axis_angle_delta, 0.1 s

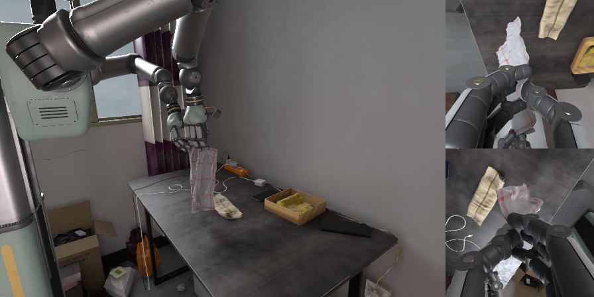R 454 -83 1067, 11 8 -99, -81 -57 -14, 0, tips 0 -9 145, 23 -4 145, 0 8 149, -23 -5 144. L 447 60 1035, 12 -44 -89, 99 5 11, 0, tips 0 7 146, 23 4 144, 0 -9 149, -23 5 145. Base. Camera 151 -872 1255, 43 87 -23, 89 -45 -4

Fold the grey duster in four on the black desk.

right position: 0.1 -0.2 -0.6; rotation: 0.30 0.10 -0.95 7.9; thumb: 0.0 0.9 -0.4; index: 0.0 0.0 0.0; middle: 0.0 -1.3 -0.5; ring: 0.0 0.1 0.0
left position: -0.1 0.1 0.2; rotation: 0.94 0.01 0.33 4.5; gripper: 0.1; thumb: 0.0 -1.2 -0.5; index: 0.0 0.0 0.1; middle: 0.0 1.2 -0.5; ring: 0.0 0.0 0.0
base: 0.0 0.0 0.0
